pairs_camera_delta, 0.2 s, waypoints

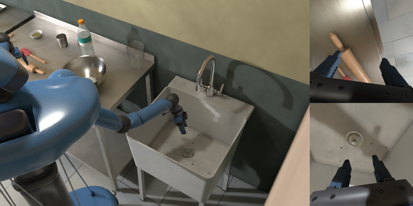R 173 153 1886, 34 76 55, 16 -62 77, 52. L -812 -224 1893, 3 53 85, -91 37 -20, 94. Camera 1658, -4 -68 -73

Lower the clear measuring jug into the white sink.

R: position x=-19 y=-51 z=-8 rotation rx=+1.8 ry=-7.6 rz=-4.7 | L: position x=+0 y=+0 z=+0
